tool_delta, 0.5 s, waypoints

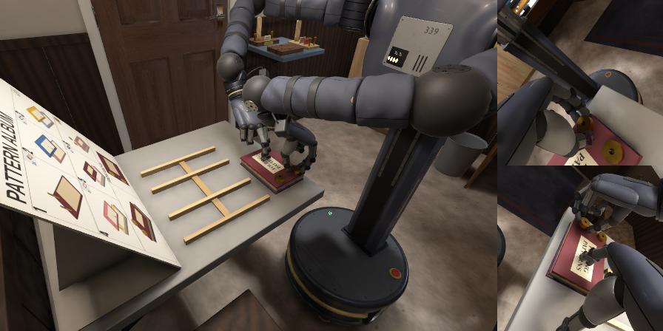R 31 414 625, 1 100 -5, 54 -5 -84, 96, tips 15 -12 123, 24 106 124, 6 107 126, -10 41 66, -21 39 60. L 137 408 523, 0 100 0, -98 0 -21, 19, tips 16 -28 124, 24 -62 125, 6 -62 125, -10 -43 56, -22 -42 51. Base. Camera 451, 2 61 79, 100 -4 0

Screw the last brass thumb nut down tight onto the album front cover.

R502496513506502500492t500501501i500499500m499489502r500500500l500500499 L501501502499500386514t500506500i500492500m501492500r501502504l500502504 B500500500
